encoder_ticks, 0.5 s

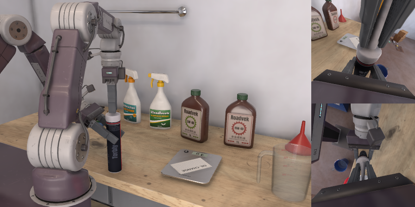R joints -19 19 85 0 77 -102, 415 -64 234, -1 0 -100, 86 52 -1, 21. L joints -10 30 125 96 49 -149, 417 -76 131, 20 -80 -57, -97 -25 0, 48. Torso joints 695. Camera -381 -681 546, 83 47 -29, 49 -87 0
1829,2260,3013,2048,2922,889,21,1930,2385,3475,3136,2602,352,48,695

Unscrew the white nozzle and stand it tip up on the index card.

1828,2258,3018,2046,2919,215,32,1928,2381,3477,3136,2597,350,42,695
